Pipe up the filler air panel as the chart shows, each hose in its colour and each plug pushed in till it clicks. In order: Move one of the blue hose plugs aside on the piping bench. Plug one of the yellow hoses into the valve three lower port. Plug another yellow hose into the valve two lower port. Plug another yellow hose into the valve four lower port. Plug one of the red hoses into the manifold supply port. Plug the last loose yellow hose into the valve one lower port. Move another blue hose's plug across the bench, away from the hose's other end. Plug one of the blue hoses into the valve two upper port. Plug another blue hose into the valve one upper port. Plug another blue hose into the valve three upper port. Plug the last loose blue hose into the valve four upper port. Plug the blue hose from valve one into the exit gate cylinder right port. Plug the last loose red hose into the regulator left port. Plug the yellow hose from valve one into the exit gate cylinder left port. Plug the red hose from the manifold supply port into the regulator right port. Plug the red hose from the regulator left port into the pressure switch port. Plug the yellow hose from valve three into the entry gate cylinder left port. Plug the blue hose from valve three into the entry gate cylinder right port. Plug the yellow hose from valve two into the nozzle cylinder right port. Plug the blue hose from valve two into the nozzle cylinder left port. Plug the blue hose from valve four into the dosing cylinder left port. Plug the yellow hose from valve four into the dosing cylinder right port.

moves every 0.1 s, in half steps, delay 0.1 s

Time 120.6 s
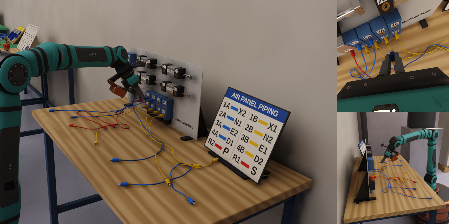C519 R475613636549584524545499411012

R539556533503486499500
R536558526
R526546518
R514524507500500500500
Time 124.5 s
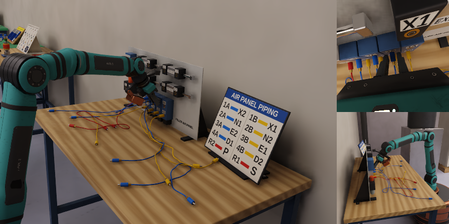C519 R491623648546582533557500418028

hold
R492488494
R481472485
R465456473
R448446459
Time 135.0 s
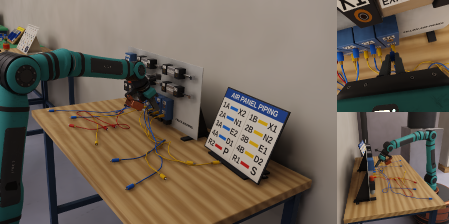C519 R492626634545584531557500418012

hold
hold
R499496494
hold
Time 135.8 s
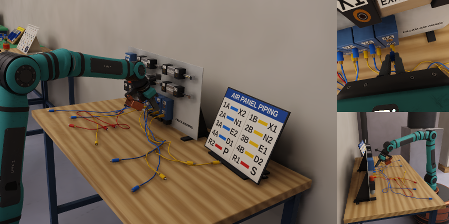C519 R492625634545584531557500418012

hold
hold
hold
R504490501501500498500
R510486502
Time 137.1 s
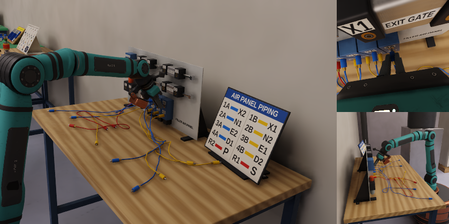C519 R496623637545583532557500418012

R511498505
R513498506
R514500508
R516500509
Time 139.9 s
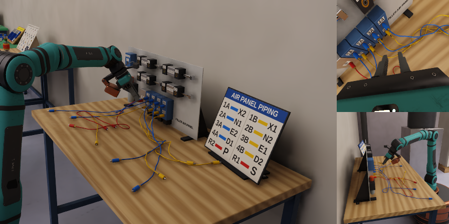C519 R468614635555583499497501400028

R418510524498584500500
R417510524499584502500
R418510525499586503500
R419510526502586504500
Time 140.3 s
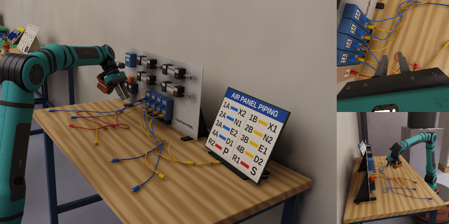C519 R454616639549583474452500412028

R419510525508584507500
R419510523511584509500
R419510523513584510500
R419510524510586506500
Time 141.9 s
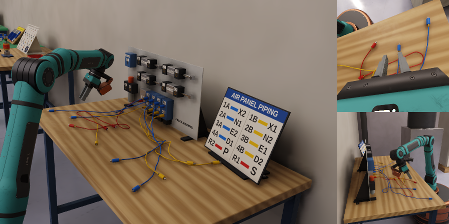C519 R395626659456586474451501587028

R477552507500522504500
R490540503501510503500
hold
hold
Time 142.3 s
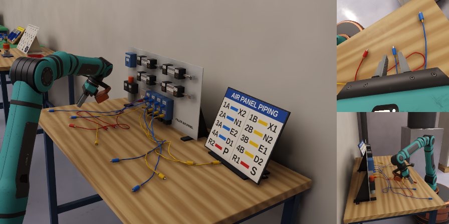C519 R390636662448584482469501595028

hold
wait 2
R489516494
R479538493500502500500
R472556491
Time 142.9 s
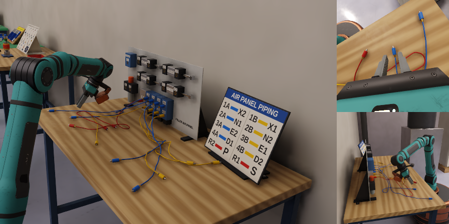C519 R390636661448584483469500595028

R473560491
R482554492503502499500
R489540494
R495522496
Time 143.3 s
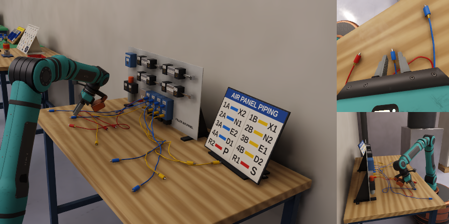C519 R385648660448584483470500595028

hold
hold
hold
R499496497500500500472
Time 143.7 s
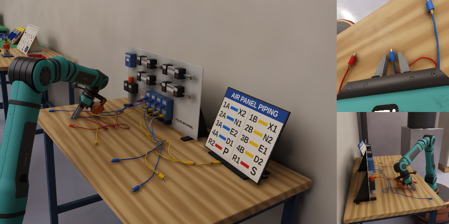C519 R385651660448584484470500595028

hold
hold
hold
hold
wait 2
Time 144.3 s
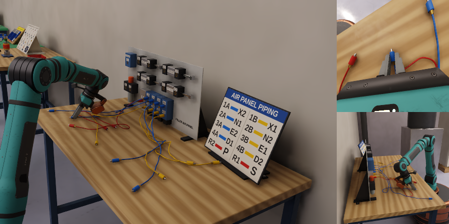C519 R384651660448584484470500595012

R508480494500494500500
R518462489500488500500
R531438483500480500500
R537426479500472500500
R542420473500466500500
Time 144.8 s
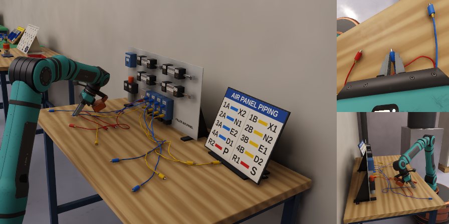C519 R387645659449584481464500593012

R545424472500462500500
R550434467501458498500
R554444464502456497500
R556456461503452495500
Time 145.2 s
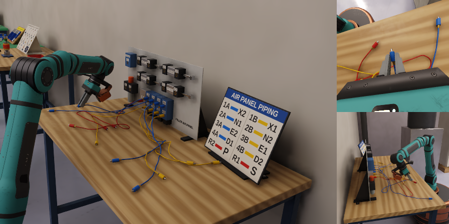C519 R396632654455584470443499582012

R558464457505450494500
R558468455507448493500
R557470456505448493500
R557470456505446494500
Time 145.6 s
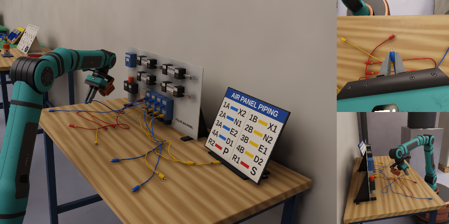C519 R406625648467586462423499564012

R558472458502446496500
R558472456504446498500
R558472456502448499500
R557470456499448498500
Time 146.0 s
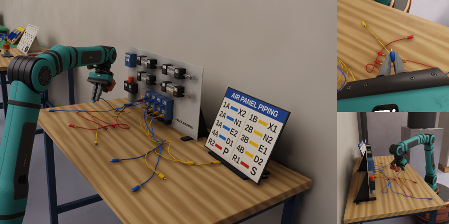C519 R417620640484588456406500535012

R558470458498448499500
R558472457496448499500
R559470456496448498500
R559470455494448498500
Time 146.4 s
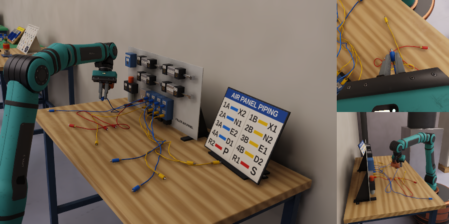C519 R429615632501588453400500498012

R559470458490446497500
R557470456489446496500
R558470458491448495500
R558470456495448496500
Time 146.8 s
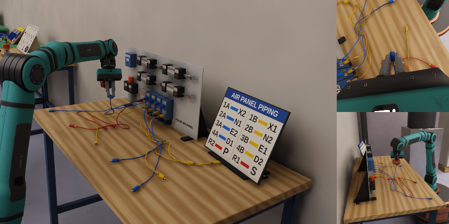C519 R440610624518585451407500464012

R558470457499448497500
R558470457501448498500
R557470457501448498500
R557472457500448500500
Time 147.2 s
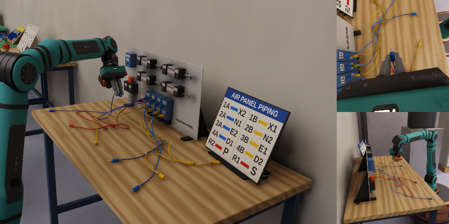C519 R451605616535584458423500436012

R558470456500448500500
R559470458502448499500
R559470458502446499500
R559474463502444499500
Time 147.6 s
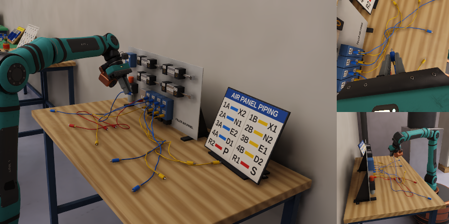C519 R461600610545584470445499416012

R561478471502440499500
R565488486502434499500
R566498501501428498500
R569506514502424498500
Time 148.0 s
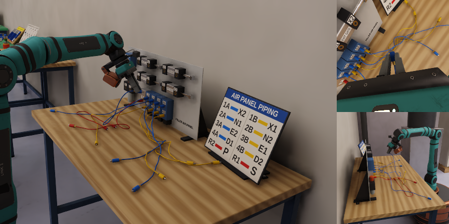C519 R474596603553584492485500401012

R569508520502422498500
R570512525502426500500
R572514528502432500500
R574520537502448501500
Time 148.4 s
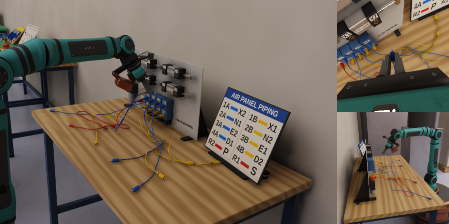C519 R487598607551584518533500406012

R572522539501466498500
R561522538501482498500
R547518531
R528508516
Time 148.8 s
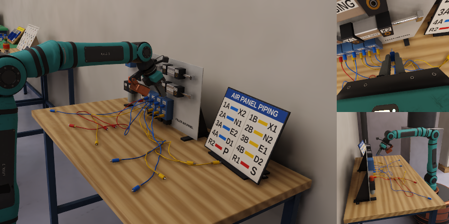C519 R500602614545584531557500418012

hold
hold
hold
hold
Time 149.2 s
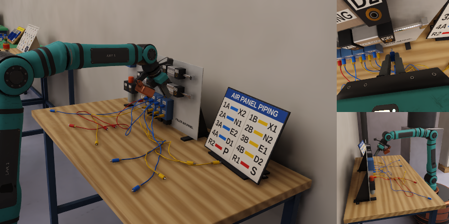C519 R504604616545584532557500418012

R505492503501500498500
R509486509502500497500
R513484509
R511486508
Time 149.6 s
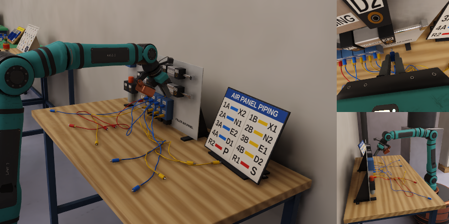C519 R505603617546583532557500418012

R509490504501500498500
R508496503
R508498503
R509498504
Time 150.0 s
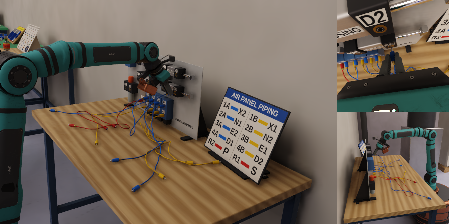C519 R507601619546582532557500418012

R511498505
R511498505
R511498505
R513498506
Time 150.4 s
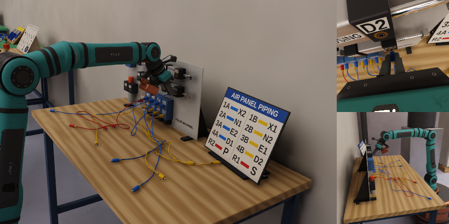C519 R508601620546583532557500418012

R514500508
R516500509
hold
hold
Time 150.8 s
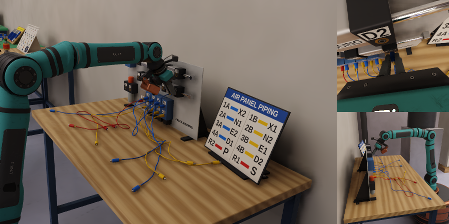C519 R510601621546583532557500418012

R503500500
R498498496
R496498495
hold
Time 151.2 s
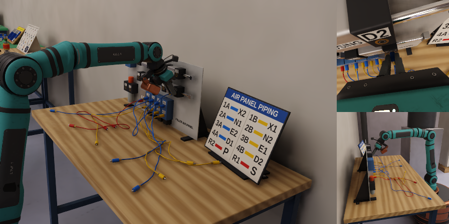C519 R510601621546583532557500418012

hold
R496496495500502500516
hold
hold
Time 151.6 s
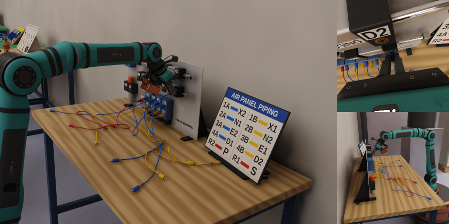C519 R510601621547582533557500418021

hold
R492490494
R483476486
R467458475
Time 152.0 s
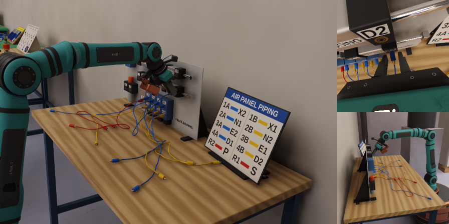C519 R509601621547582532557500418028

R450448463
R436454463500504500500
R429470468500512500500
R425494485500524500500
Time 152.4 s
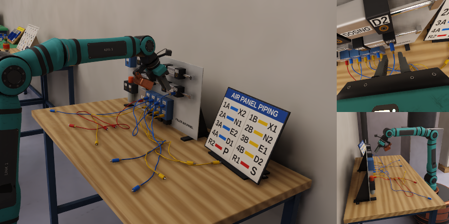C519 R501593615547582532556500417028

R421516504499536502500
R415532517499546502500
R410544524499554502500
R402548527499558502500
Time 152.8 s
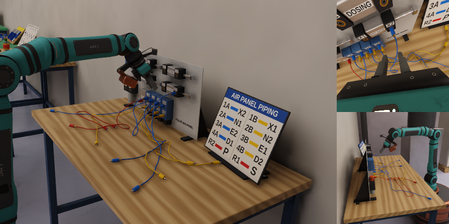C519 R487595615552583522538500408028

R399548527499560502500
R399548526500560502500
R401548525500562502500
R400548525500562502500
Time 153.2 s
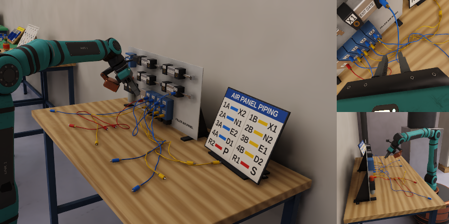C519 R471603620556583503506500400028

R400548527500562502500
R397548528500560502500
R398548528501560502500
R400548525501560502500
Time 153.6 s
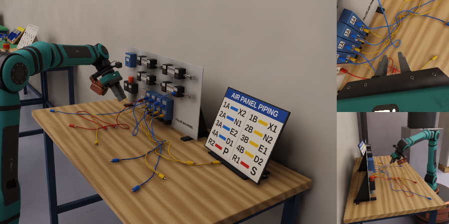C519 R450614626552583479462500407028

R406548524501558502500
R418554520501550504500
R432564518501540504500
R453566511500528503500
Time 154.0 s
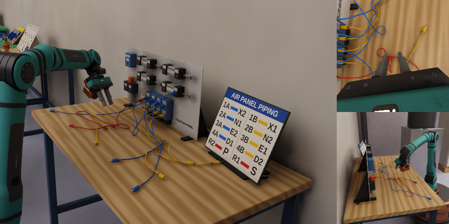C519 R434622630543583464435501424028

R475562503501516501500
R490542499
R497520497502502501500
hold
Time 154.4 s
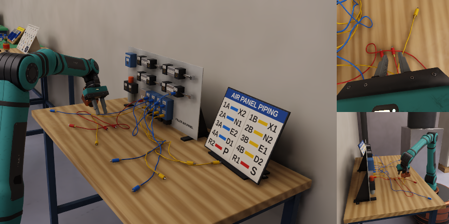C519 R427635632535584458423500436028

hold
hold
R501516498500498500494
R501536498
